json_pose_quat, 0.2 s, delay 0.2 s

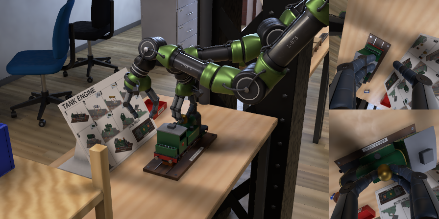R 610 39 1003, 4 14 -99, 30 94 15, 23, tips 0 -20 144, 12 20 146, -12 19 146. L 670 221 1083, -13 -6 -99, 92 37 -14, 38, tips 0 29 146, 12 -27 146, -12 -27 146. Base. Camera -81 1423 1756, 44 -79 -42, -88 -48 -2
{"right": {"position": [0.610, 0.039, 1.003], "rotation": [0.007, 0.155, 0.985, 0.074], "gripper": 0.023, "thumb": [0.000, -0.020, 0.144], "index": [0.012, 0.020, 0.146], "middle": [-0.012, 0.019, 0.146]}, "left": {"position": [0.670, 0.221, 1.083], "rotation": [0.037, -0.556, -0.828, 0.060], "gripper": 0.038, "thumb": [0.000, 0.029, 0.146], "index": [0.012, -0.027, 0.146], "middle": [-0.012, -0.027, 0.146]}, "base": [0.000, 0.000, 0.000]}

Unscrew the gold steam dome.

{"right": {"position": [0.610, 0.040, 1.003], "rotation": [-0.024, -0.344, 0.936, 0.065], "gripper": 0.008, "thumb": [0.000, -0.007, 0.139], "index": [0.012, 0.008, 0.143], "middle": [-0.012, 0.009, 0.142]}, "left": {"thumb": [0.000, 0.029, 0.145]}}
